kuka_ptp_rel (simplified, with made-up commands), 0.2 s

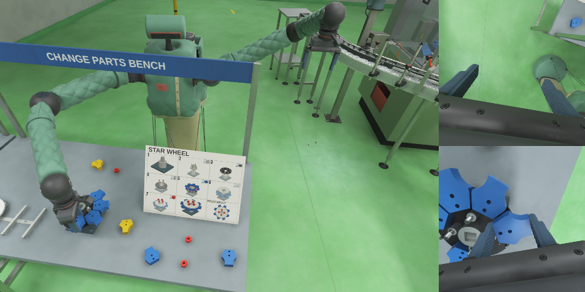R joints 97 27 -100 65 -81 86 -70, 995 -187 102, 0 0 -100, 96 29 0, 57. L joints 36 119 -11 98 119 -112 2, 418 739 514, 0 0 -100, 0 -100 0, 110. Torso joints 583. Base. Camera 1503 354 970, -75 -2 -66, -5 100 3

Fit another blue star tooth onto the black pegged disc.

R: PTP_REL {A1 -0.27, A2 0.10, A3 -0.06, A4 0.18, A5 -0.16, A6 -0.29, A7 0.08}
R: GRIP(47.3)
